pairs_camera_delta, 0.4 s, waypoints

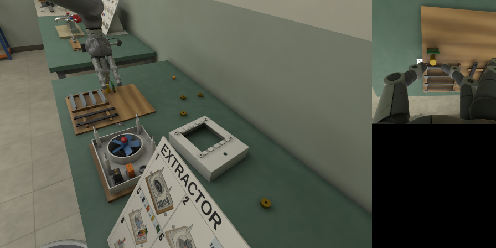R -370 -215 923, -3 81 59, 52 51 -68, 35, tips 0 -30 176, 30 125 157, 0 28 178, -30 124 157. Base. Camera 511, 5 -78 -63

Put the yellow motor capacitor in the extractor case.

position x=-2 y=+26 z=+20 rotation rx=+0.3 ry=+0.0 rz=+0.0 thumb thumb_x=+0 thumb_y=+0 thumb_z=+0 index index_x=+0 index_y=+0 index_z=+0 middle middle_x=+0 middle_y=+0 middle_z=+0 ring ring_x=+0 ring_y=+0 ring_z=+0 | base forward=+0 left=+0 turn_left=+0.0
